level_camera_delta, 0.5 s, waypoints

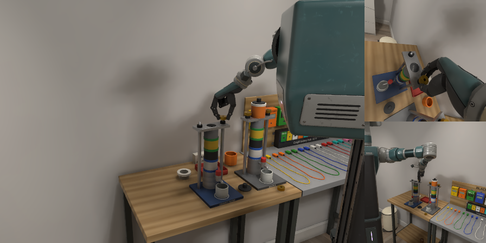R 158 293 1039, -1 100 -1, -93 0 36, 20, tips 14 29 124, 24 64 126, 5 65 125, -10 43 56, -22 42 51. Base. Camera 595, 0 29 96, 100 1 0

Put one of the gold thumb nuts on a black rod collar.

R499502499500572499485t503527490i498484495m500488494r500499500l500500500 B500500500
